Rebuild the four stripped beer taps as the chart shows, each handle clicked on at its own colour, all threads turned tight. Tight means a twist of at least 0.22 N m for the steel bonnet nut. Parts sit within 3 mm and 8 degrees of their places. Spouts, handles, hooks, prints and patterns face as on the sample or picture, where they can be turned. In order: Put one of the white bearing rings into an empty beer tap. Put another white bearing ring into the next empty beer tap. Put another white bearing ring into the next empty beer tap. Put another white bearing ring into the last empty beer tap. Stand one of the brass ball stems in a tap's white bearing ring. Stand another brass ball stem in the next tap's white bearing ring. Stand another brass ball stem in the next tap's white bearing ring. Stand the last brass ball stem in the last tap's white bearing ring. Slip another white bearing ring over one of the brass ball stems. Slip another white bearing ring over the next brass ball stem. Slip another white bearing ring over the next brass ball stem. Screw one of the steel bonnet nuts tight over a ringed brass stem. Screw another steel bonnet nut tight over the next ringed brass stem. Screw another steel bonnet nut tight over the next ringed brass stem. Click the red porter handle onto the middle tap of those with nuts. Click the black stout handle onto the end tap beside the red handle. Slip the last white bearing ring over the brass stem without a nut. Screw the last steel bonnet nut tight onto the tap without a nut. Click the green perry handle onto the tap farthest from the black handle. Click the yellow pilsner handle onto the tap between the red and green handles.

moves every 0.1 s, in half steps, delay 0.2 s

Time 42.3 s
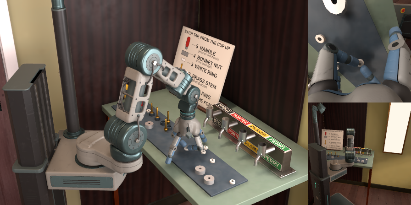C527 R527739616500600500430500572011t500485627i605500652m500515627r394500651e486626579

R526408497i494500503r505500503
R540408496
R552412494r503500502
R565422494
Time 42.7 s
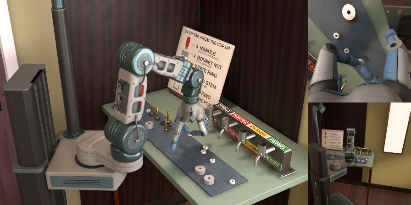C527 R532720615500600500431500572011t500485627i598500655m500515627r401500655e481624574

R576432492
R585444490500502500500e547514516
R592454490
R595466487
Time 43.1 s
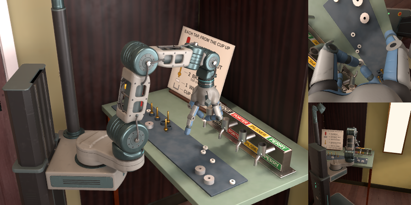C527 R546705614500600500431500572011t500485627i598500656m500515627r403500656e485624575

R601478491
R599492489
R591504488
R572520491
